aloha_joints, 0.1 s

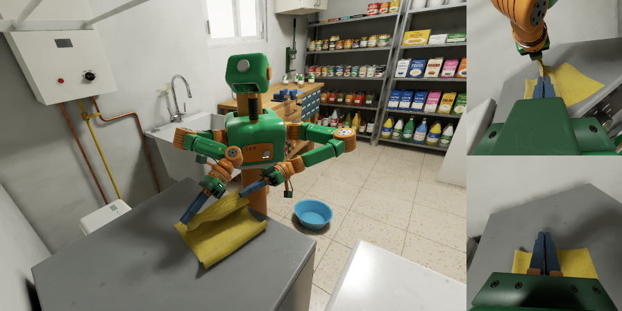R joints 119 29 -115 98 57 -102 -51, 497 -262 97, 56 -67 -48, -83 -49 -28, 2. L joints 97 38 -108 122 -24 -20 92, 398 -95 86, 43 -90 -12, -85 -35 -39, 2. Torso joints 642. Camera 951 -117 510, -89 1 -46, 6 99 -9
[1.699, 0.668, -1.893, 2.136, -0.422, -0.355, 1.606, 0.02, 2.079, 0.512, -1.999, 1.705, 0.993, -1.777, -0.885, 0.02, 0.642]

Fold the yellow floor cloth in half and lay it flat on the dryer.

[1.701, 0.688, -1.874, 2.113, -0.427, -0.338, 1.599, 0.00, 2.065, 0.450, -1.994, 1.619, 0.970, -1.767, -0.888, 0.00, 0.641]
